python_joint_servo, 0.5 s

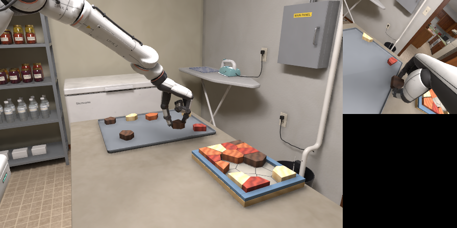R joints -25 42 81 -41 30 42, 768 297 933, 1 1 -100, 100 2 1, 23, tips 21 36 177, 22 97 178, 9 63 92, -15 60 82, -31 59 75. Torso joints 554. Base. Camera 388 -586 1283, 35 88 -32, 93 -38 -2
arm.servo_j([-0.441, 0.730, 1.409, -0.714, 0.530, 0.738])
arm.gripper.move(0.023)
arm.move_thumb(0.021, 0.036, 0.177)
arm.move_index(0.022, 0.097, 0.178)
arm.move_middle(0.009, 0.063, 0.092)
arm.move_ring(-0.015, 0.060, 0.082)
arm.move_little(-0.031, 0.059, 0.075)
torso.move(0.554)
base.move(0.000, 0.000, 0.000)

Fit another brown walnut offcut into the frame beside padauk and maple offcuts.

arm.servo_j([-0.298, 0.707, 1.446, -0.843, 0.600, 0.919])
arm.gripper.move(0.008)
arm.move_thumb(0.022, 0.043, 0.176)
arm.move_index(0.022, 0.090, 0.177)
arm.move_middle(0.009, 0.063, 0.093)
arm.move_little(-0.030, 0.059, 0.075)
